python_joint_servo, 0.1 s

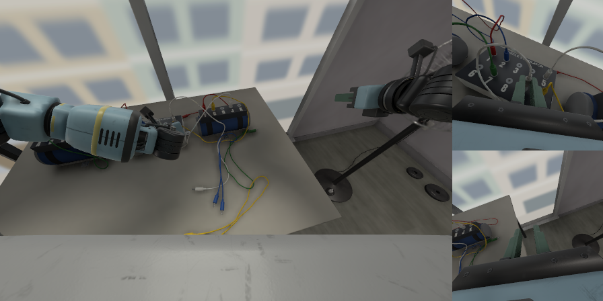R joints 146 75 -118 125 50 -51 -118, 564 -344 1042, 81 7 -59, 8 -100 1, 25. L joints 123 31 -125 112 29 -90 -53, 589 238 892, 76 42 -50, 49 -87 1, 11. Torso joints 408. Base. Head 0 54. Camera 186 0 1304, 59 0 -81, 0 -100 0
right.servo_j([2.544, 1.303, -2.066, 2.179, 0.878, -0.890, -2.066])
right.gripper.move(0.025)
left.servo_j([2.151, 0.541, -2.181, 1.952, 0.505, -1.564, -0.922])
left.gripper.move(0.011)
torso.move(0.408)
base.move(0.000, 0.000, 0.000)
head.move(-0.001, 0.944)

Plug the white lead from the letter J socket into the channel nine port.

right.servo_j([2.543, 1.301, -2.067, 2.178, 0.878, -0.889, -2.065])
left.servo_j([2.138, 0.540, -2.181, 1.940, 0.494, -1.558, -0.921])
left.gripper.move(0.000)
